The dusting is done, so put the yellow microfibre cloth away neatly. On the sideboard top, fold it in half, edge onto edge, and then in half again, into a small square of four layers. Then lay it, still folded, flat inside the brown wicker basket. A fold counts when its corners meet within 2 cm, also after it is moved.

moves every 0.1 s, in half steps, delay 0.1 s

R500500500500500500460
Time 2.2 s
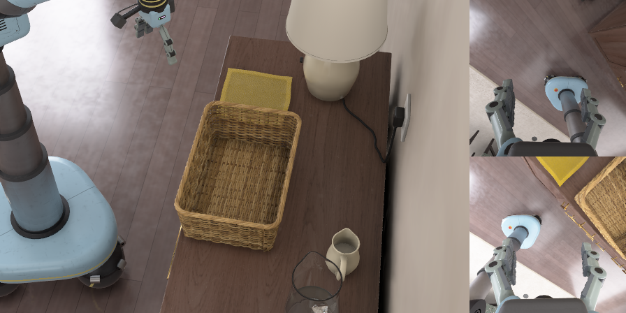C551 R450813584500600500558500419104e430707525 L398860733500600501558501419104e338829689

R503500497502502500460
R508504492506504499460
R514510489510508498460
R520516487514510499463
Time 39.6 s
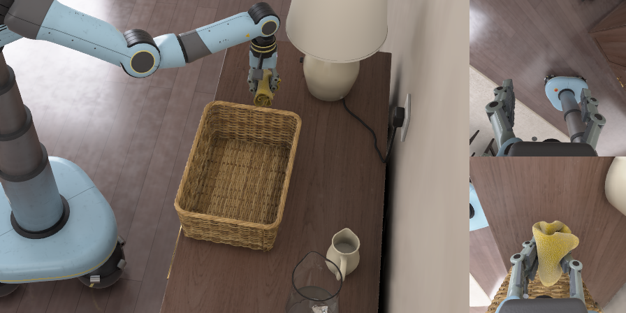C551 R516863597502600490599496488023e440807575 L398860733500600501558501419104e338829689

R496448491509498496500
R496424484515500494500
R495416479517500494500
R491414463517500494500
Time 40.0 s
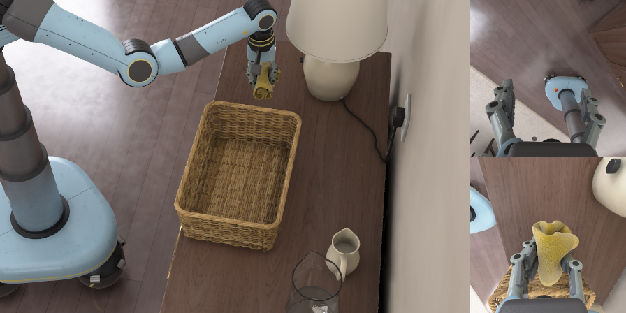C551 R515849594507600500599493488023e439809565 L398860733500600500558500419104e338829689

R487422444516500498500
R481446422514502505500
R480470406511504510500
R478490398507504513500
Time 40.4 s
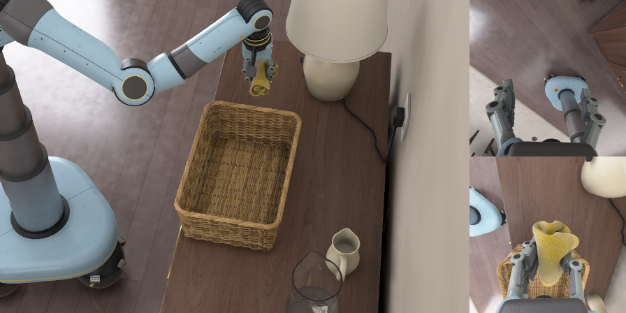C551 R512838582507599508599494486023e439807551 L398860733500600500558500419104e338829689

R477498394507504513500
R475502395505504513500
R475500397505504513500
R475502397505504513500
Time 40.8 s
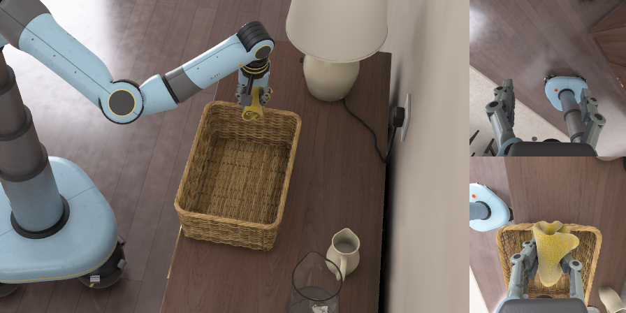C551 R508838561498599513599504484023e436800530 L398860733500600500558500419104e338829689

R477502396507504513500
R476504399507504513500
R476512401505504511500
R480536414497504505500
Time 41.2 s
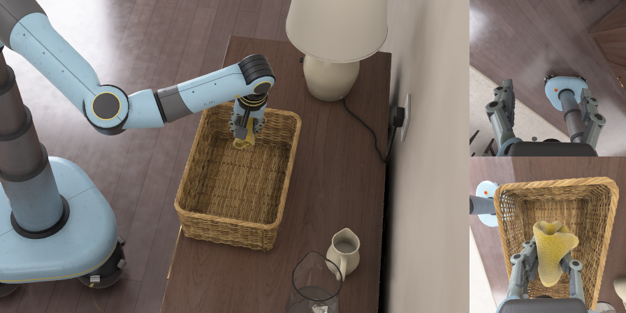C551 R502839537489598518597514481023e431787511 L398860733500600500558500419104e338829689

R484562432489502496500
R488586460479502489500
R494596485475500483500
R498594500480500484500
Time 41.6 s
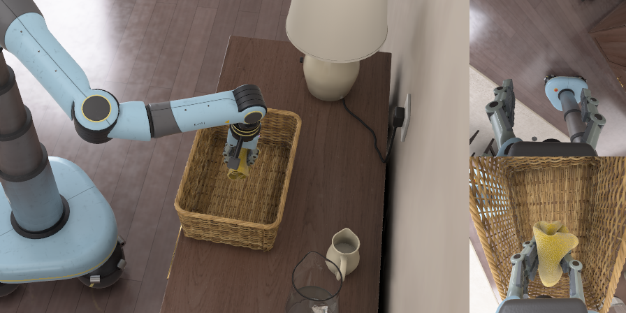C551 R500856527495600506598506479023e425789507 L398860733500600501558501419104e338829689

R499584504485500489500
R499572502
R499558502
R500542502
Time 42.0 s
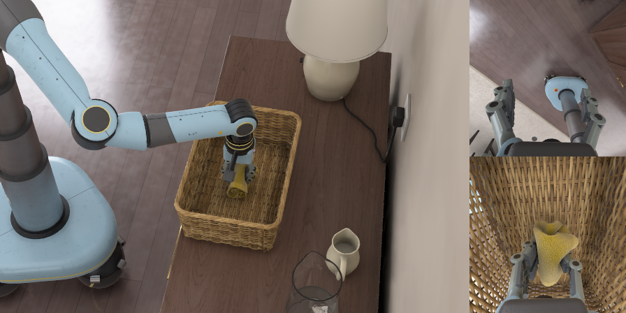C551 R500871527499600500598501479023e423800512 L399860733500600501558501419104e338829689

R500528502
R498514500
hold
hold
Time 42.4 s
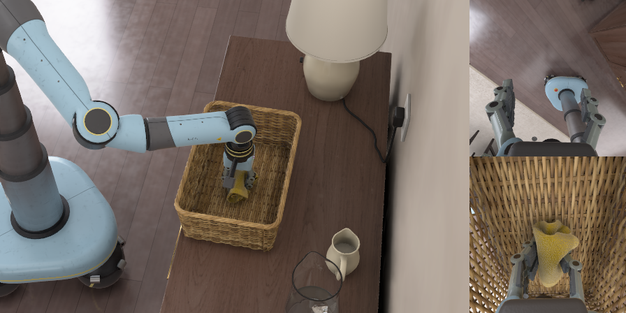C551 R500875527500600500598500479023e423802514 L398860733500600501558501419104e338829689

R500502500
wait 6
R498502500500500500540
R498502500500500500540
R500502500500500500540
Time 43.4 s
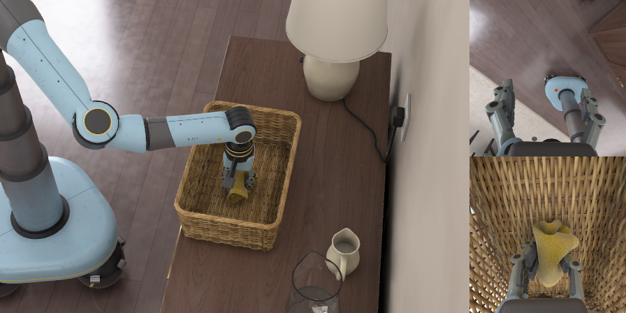C551 R500875527500600500598500479029e423802514 L398860733500600501558501419104e338829689

R500500500500500500540
R500498500500500500540
R500498500500500500540
R500498500500500500531
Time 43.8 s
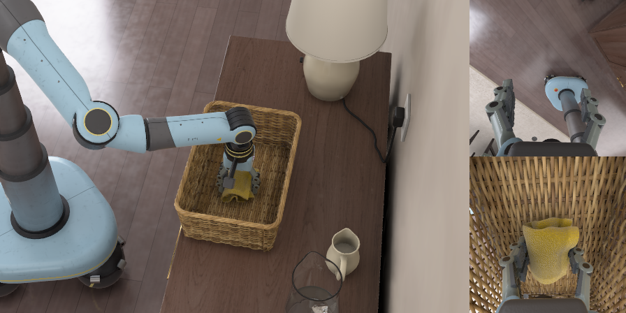C551 R500876528500600500598500479073e423802514 L398860733500600501558501419104e338829689

hold
hold
R500490500
R500474500
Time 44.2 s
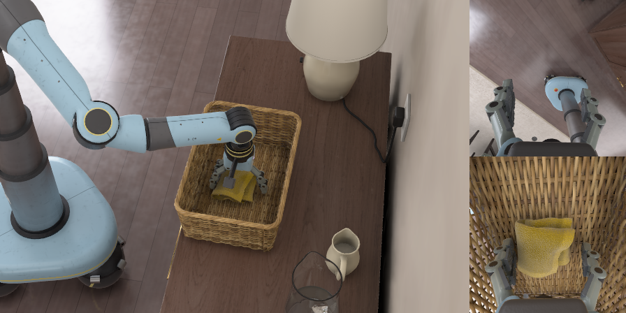C551 R500875528500600500598500479104e423802514 L398860733500600501558501419104e338829689

R500460500
R498454499
R500454498
R500460500
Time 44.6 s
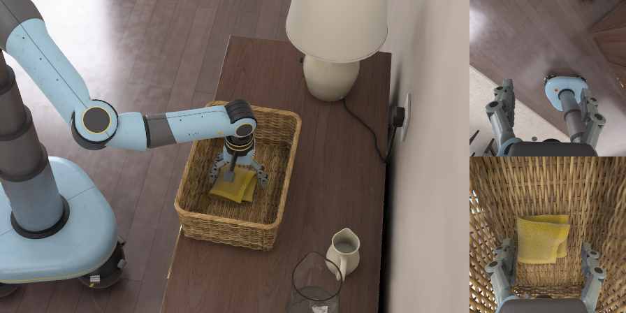C551 R500868527500600499598500479104e423798510 L398860733500600501558501419104e338829689

R500474500
R500488500
hold
hold
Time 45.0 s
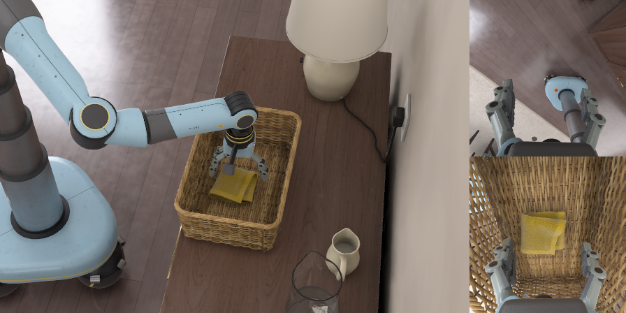C551 R500863527500600499598500479104e424794508 L398860733500600501558501419104e338829689

R498500499
R494504485495500497500
R491510469488500495500
R487516456482498492500
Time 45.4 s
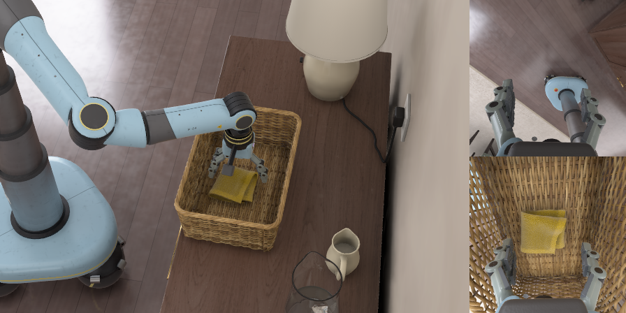C551 R499864525502600496598497479104e422793506 L398860733500600500558501419104e338829689

R486518450480498492500
R488524460484500494500
R494528473489500496500
R497528486
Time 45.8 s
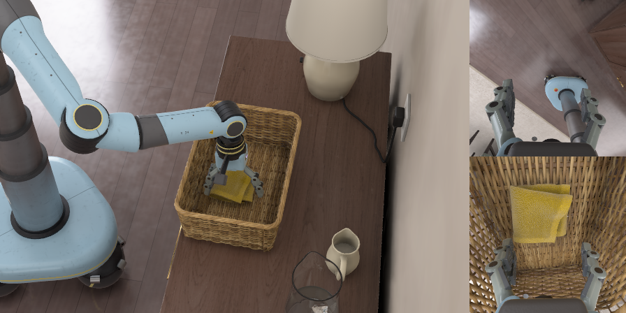C551 R497869516506599484598491480104e420792503 L398860733500600501558501419104e338829689

R499522494498500499500 L500500500
R502514500
R506506499
R510500500
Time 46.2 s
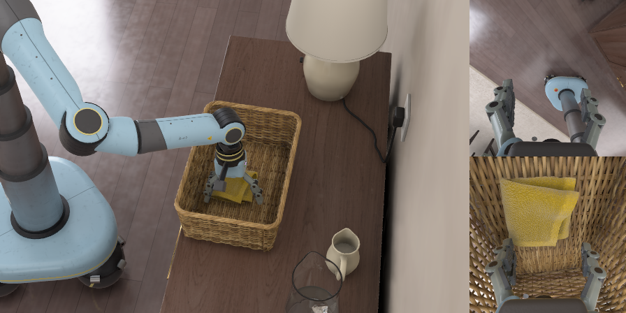C551 R497872516507598483598490480104e419795505 L398860733500600501558501419104e338829689

R510500498
R510498498
R510498498
hold
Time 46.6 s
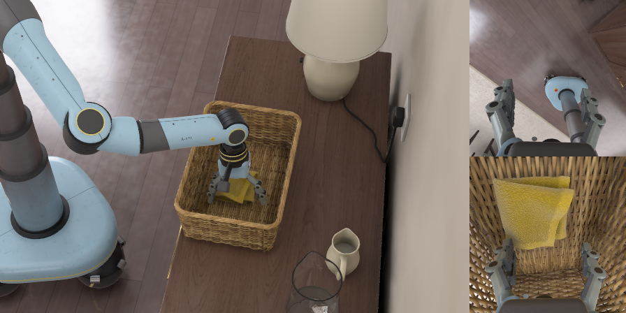C551 R500872515507598483598490480104e420797507 L398860733500600501558501419104e338829689

hold
hold
R502496500
R504492499
R502484500
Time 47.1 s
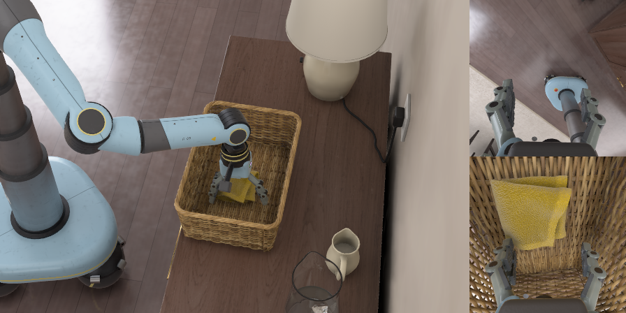C551 R500872515507598483598490480104e421797508 L398860733500600501558501419104e338829689

R500476502
R497468505
R496468507
R497480505
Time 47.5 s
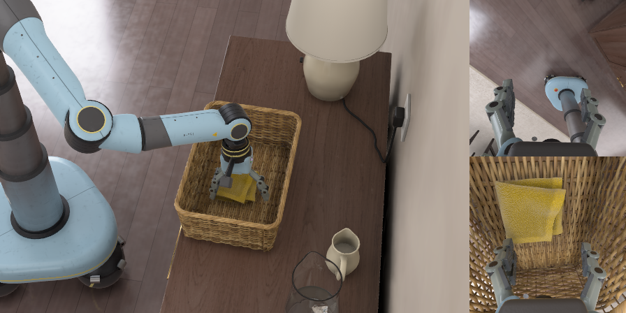C551 R500867516507598483597490480104e421792505 L398860733500600501558501419104e338829689

R499492502
hold
hold
R490500500500496502460
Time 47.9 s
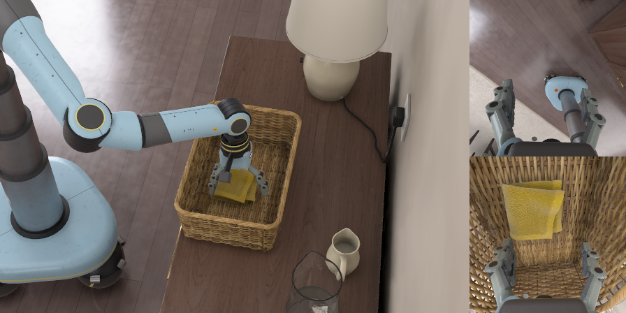C551 R500865516507598483598490480104e421792504 L398860733500600501558501419104e338829689

R480500503500490502460
R476498504500488502460
R474498504501488504460
R475500506501486504460
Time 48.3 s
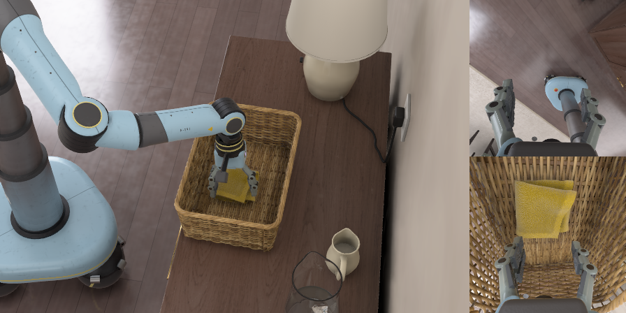C551 R495865517506598484599492488065e420786500 L398860733500600501558501419104e338829689

R477502506501484504461
R475504508501480506500
R477506508501478506500
R483510506500484502500
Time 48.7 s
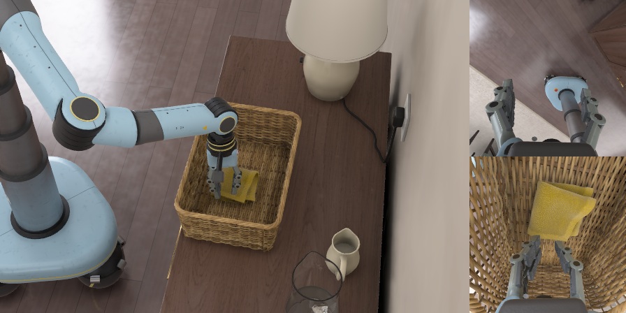C551 R491866518505599485600495499026e419782498 L398860733500600501558501419104e338829689

R489514505500492498500
R494516501501496494500
R496516501501498494500
R500514500501500494500
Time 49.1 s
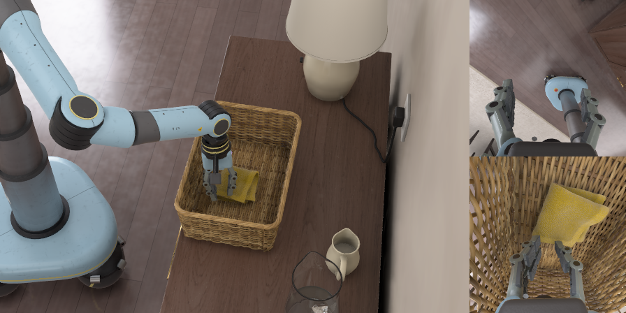C551 R489869519508599485600493506026e419780497 L398860733500600501558501419104e338829689

R502512500
R504506499
R506502499
R508500498
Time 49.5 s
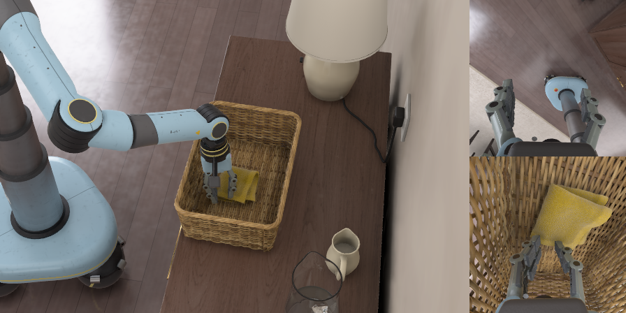C551 R490871519510598485599491506026e417782497 L398860733500600501558501419104e338829689

R508500498
R508500498
R510498498
R508498498
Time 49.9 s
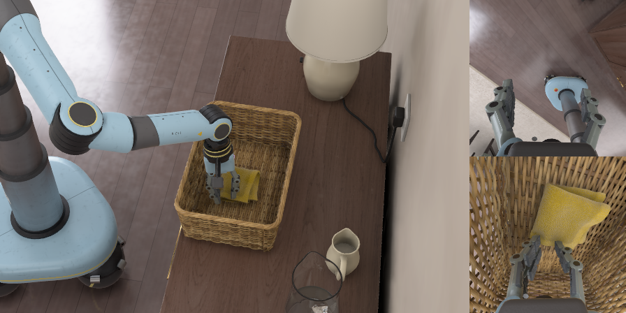C551 R491871518510598486599491506026e417785498 L398860733500600501558501419104e338829689

R508500498
hold
hold
hold
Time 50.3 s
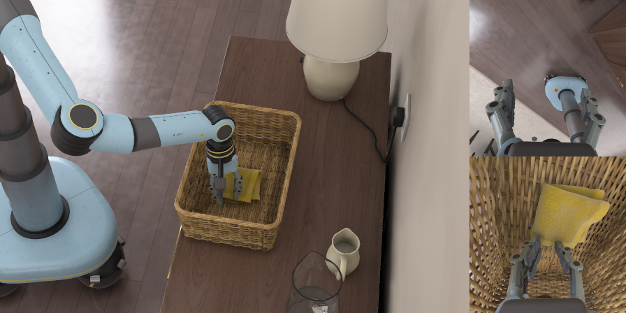C551 R493871518510598485599491506026e417787499 L398860733500600501558501419104e338829689

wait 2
R502476500500500498512
R502456501
R503452505500508498500
R507464513500516498500
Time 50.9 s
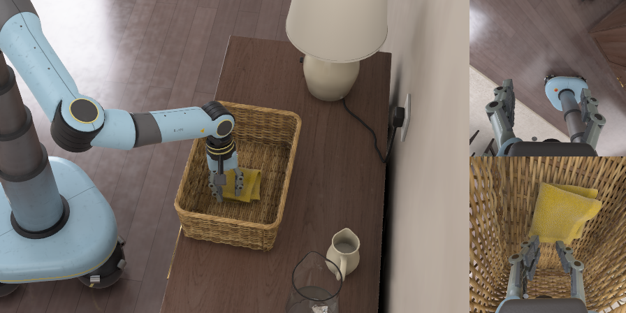C551 R493867518511598485599490506036e419780497 L399860733500600501558501419104e338829689

R511478514500526498500
R511488514499534496500
R510496514499536494500
R510498514499536494500
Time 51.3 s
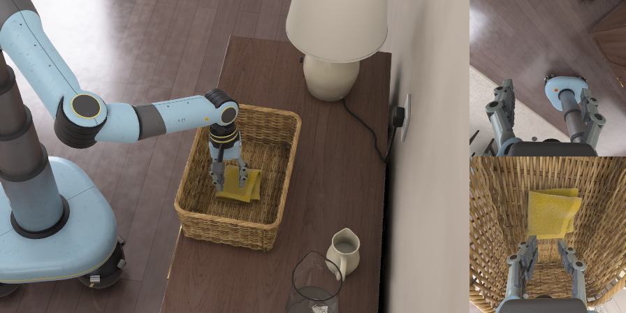C551 R495862521510598483599488488038e420781499 L398860733500600501558501419104e338829689

R510500514499536494500
R511500514499536494500
R511500514499536494500
R510500514499536494500
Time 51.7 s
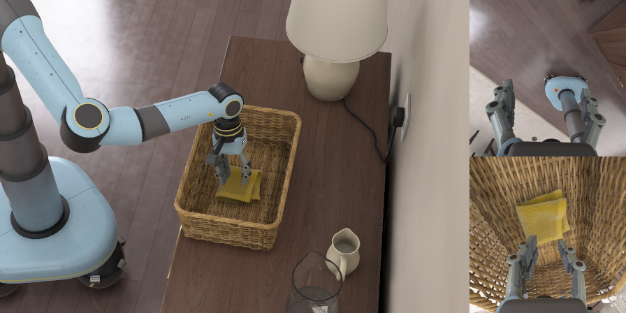C551 R498861524509597479590483460038e421793505 L398860733500600501558501419104e338829689

R510500514499536494500
R510498514499536494500
R511498514499536494500
R511498514499536494500
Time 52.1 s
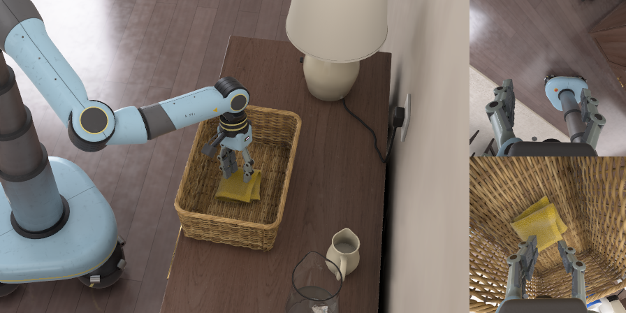C551 R500861527507597476578480441038e422798510 L398860733500600501558501419104e338829689

R510500516499536494500
R510500514497536495500
R510498514497536495500
R510498514499536494500
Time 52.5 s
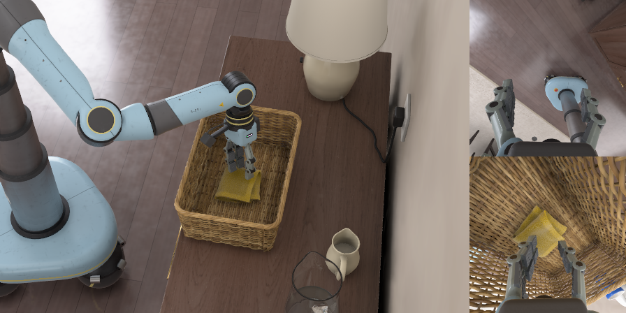C551 R502861530505596474558476422038e425804517 L398860733500600501558501419104e338829689

R510498514498536492500
R510500514498536492500
R510498516499536494500
R511498514499536494500
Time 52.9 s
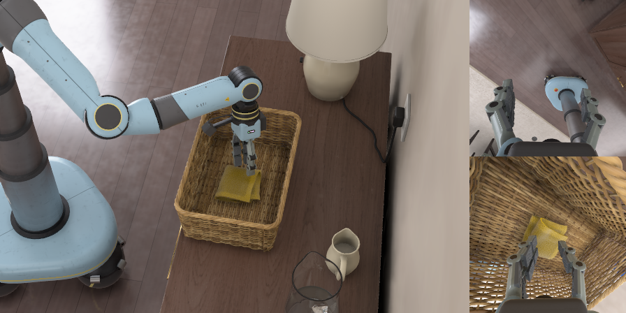C551 R504861532502596472535473410038e428807524 L398860733500600501558501419104e338829689

R511498514499536494500
R510500514499536494500
R510498514499536494500
R510498514499534494500
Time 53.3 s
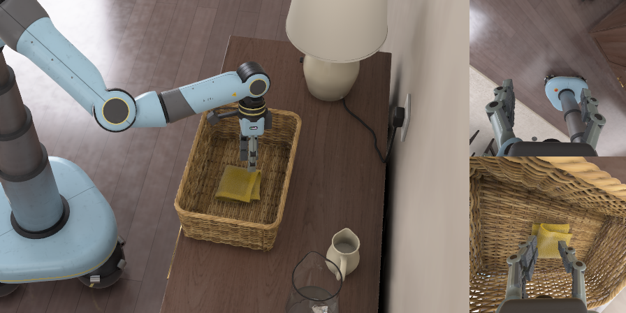C551 R507861536498596471505471404038e432808533 L398860733500600501558501419104e338829689

R510498514499532494500
R509498512499530496500
R506498507500518498500
R501498504500506498500
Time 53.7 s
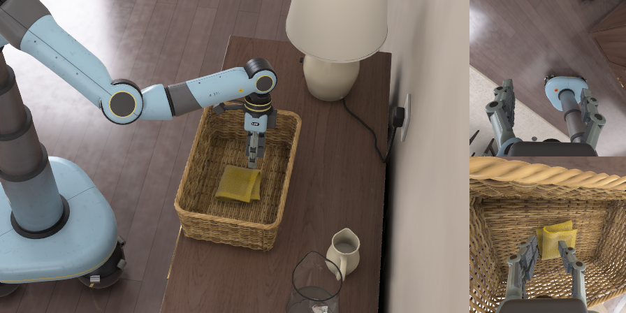C551 R509861538494596471482471406038e435807538 L398860733500600501558501419104e338829689

R498500500
hold
R500500498498500500510
R499510496496496501500
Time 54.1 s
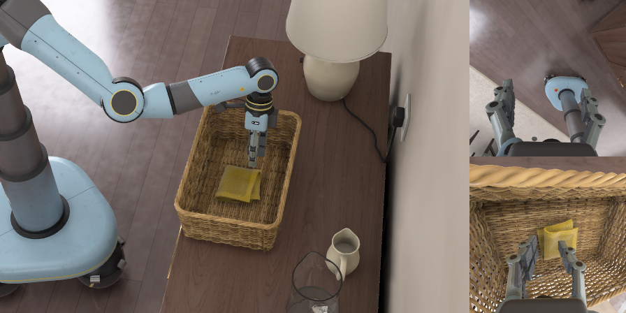C551 R509861539494596471482470406038e435808538 L398860733500600501558501419104e338829689

R496522493492490502500
R493530489490488502500
R495534489492490500500
R496534493494494499500
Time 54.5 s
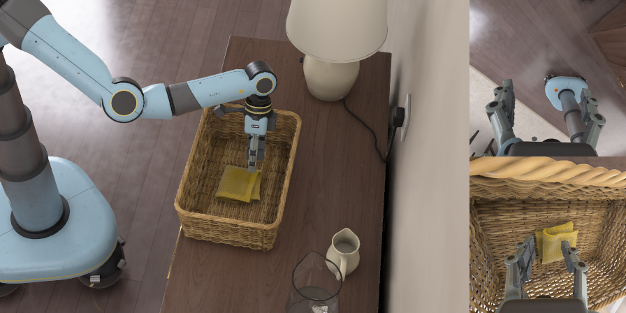C551 R509865537495594466487466407048e434809539 L398860733500600501558501419104e338829689

R497530495
R500522498
R500516498
hold
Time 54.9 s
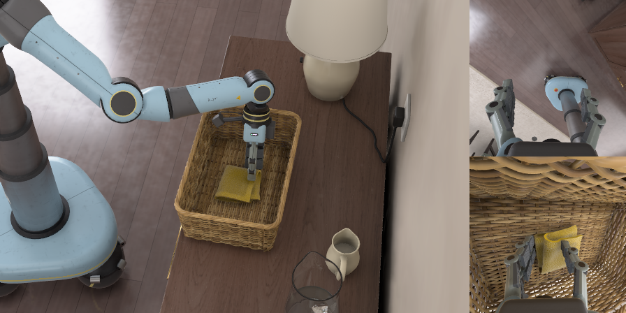C551 R508871536496593464489463408048e433811541 L398860733500600501558501419104e338829689

hold
hold
hold
R500498500500500500484
R500496500
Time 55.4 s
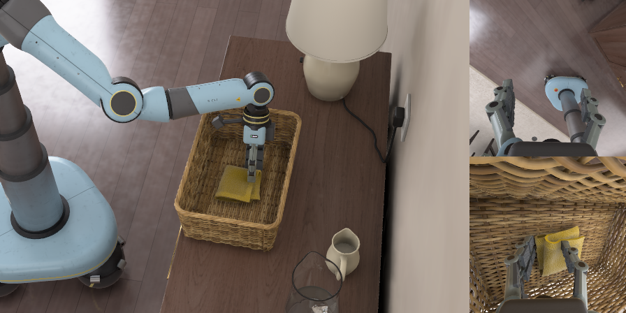C551 R508872536496593464489463408048e433811541 L398860733500600501558501419104e338829689

hold
hold
R498498500500500500497
hold
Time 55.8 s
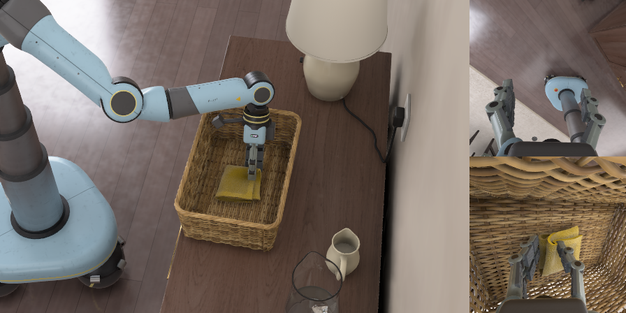C551 R508872536496593464489463408031e433811541 L398860733500600501558501419104e338829689

hold
hold
R500498500502500500490
R500498500502500500490
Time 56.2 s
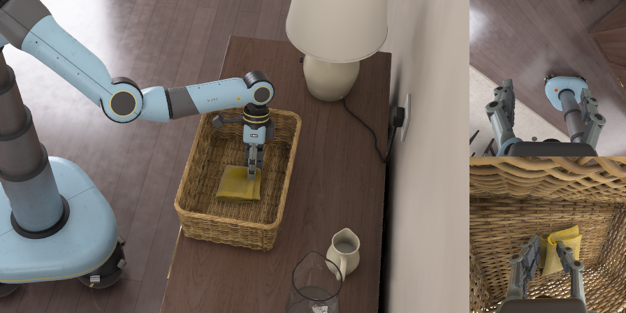C551 R508872536496593464489463408028e433811541 L398860733500600501558501419104e338829689

R500498498500500500500
hold
hold
R500498500
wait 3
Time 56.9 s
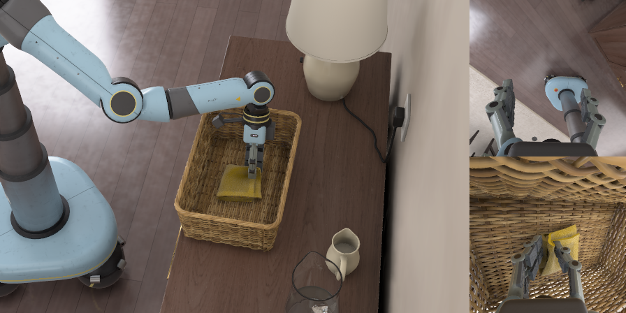C551 R508872536496593464489464407020e433811541 L398860733500600501558501419104e338829689

R499490502500500500508
R499480504
R501470504
R501464506
R499460506
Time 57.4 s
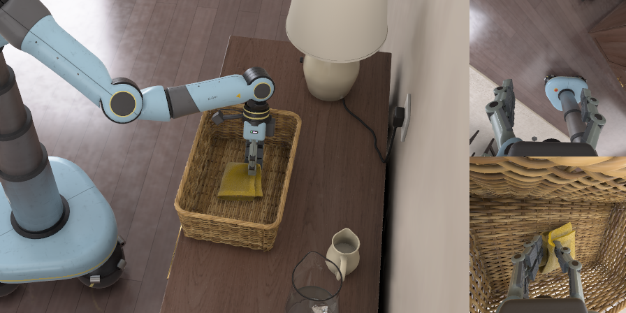C551 R508868537496593464489464407020e433811540 L398860733500600501558501419104e338829689

R499464506
R499478504
hold
hold
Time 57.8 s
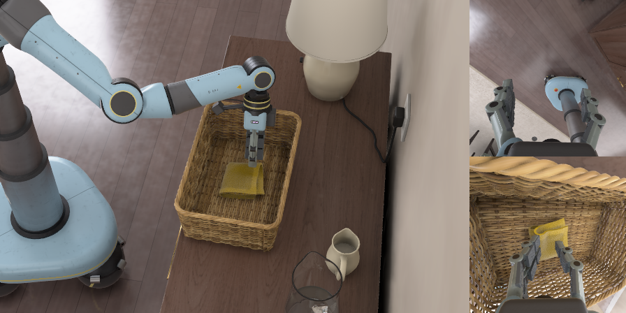C551 R508861538496593464489464407028e434809539 L398860733500600501558501419104e338829689

hold
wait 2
R490502492512500497500
R480504484521502493500
R474504475531502491500
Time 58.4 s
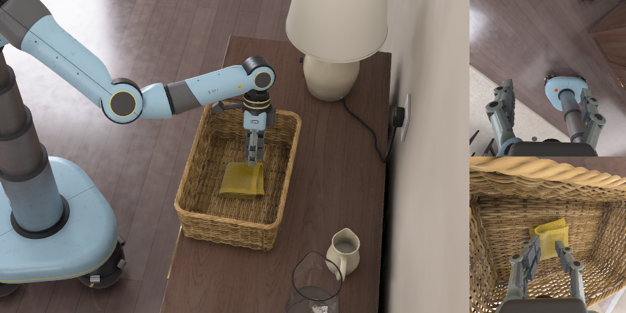C551 R507862537497595468489468406028e431808532 L399860734500600500558500419104e338829689

R469506474535502492500
R470512476537502493500
R472520478535502494500
R479528482530502495500
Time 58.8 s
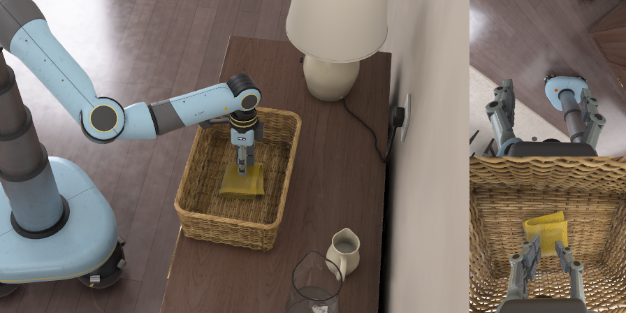C551 R501864532502600491486492401028e423799511 L398860733500600500558500419104e338829689

R489532488522502497500
R497532495512500497500
R500524500
R504514499
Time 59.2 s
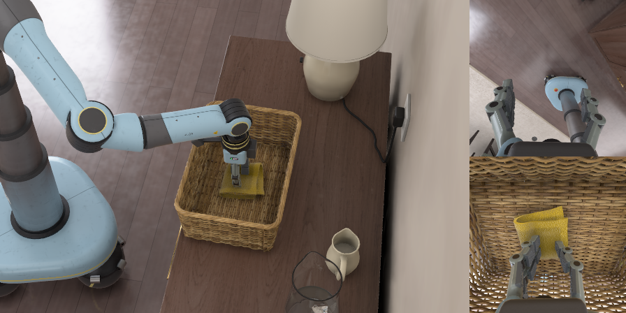C551 R499870530505600504486504401028e421797508 L398860733500600501558501419104e338829689

R510504498
R518500496
R522500497
R523500494
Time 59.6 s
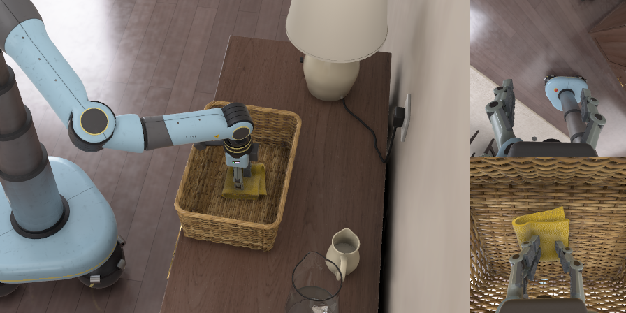C551 R502872530505600504486505401028e423800512 L398860733500600501558501419104e338829689

R523500494500500500500
R521500495
R520500497
R518500496
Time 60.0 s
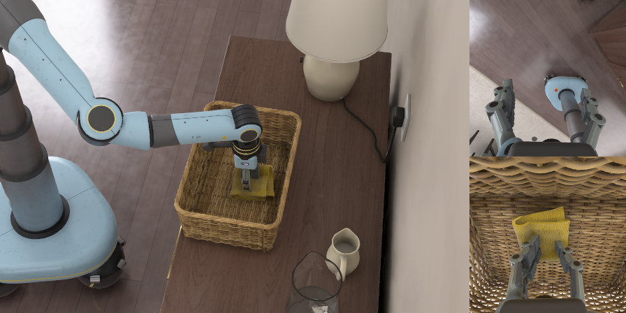C551 R506872529505600505486505401028e426801516 L398860733500600501558501419104e338829689

R514500497
R512500497
R508500498
R504500499
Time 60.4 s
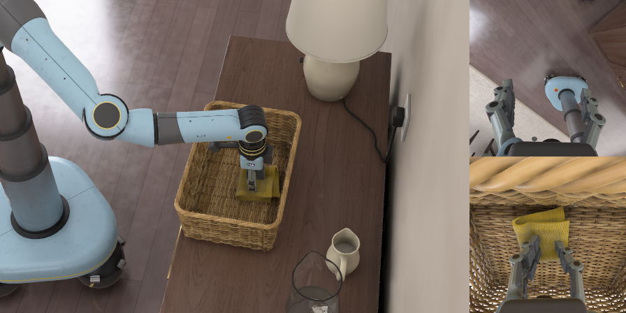C551 R509872528505600504486505401028e428802520 L398860733500600501558501419104e338829689

hold
hold
hold
R504500499
R508500498
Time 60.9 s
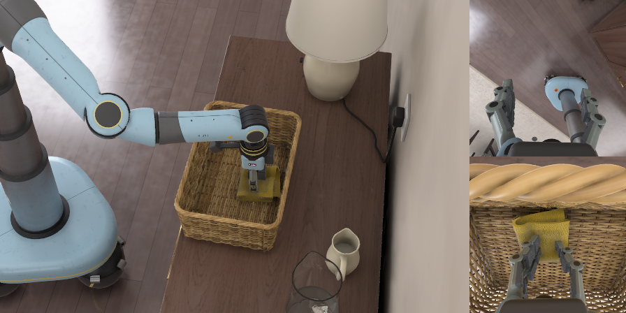C551 R510872528505600504486505401028e429802520 L398860733500600501558501419104e338829689

R510500498
R508500498
hold
hold
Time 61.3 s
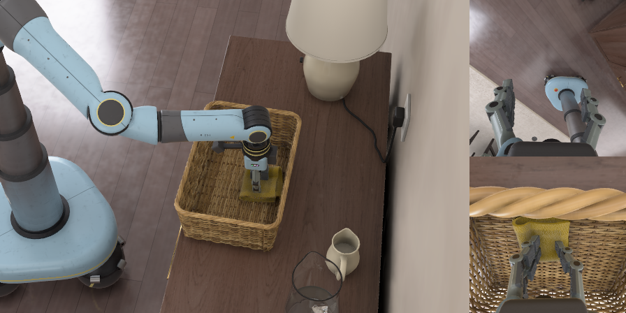C551 R512872528505600504486505401028e431802522 L398860733500600501558501419104e338829689

R500500500
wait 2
R500494500
R500486500
R500474498
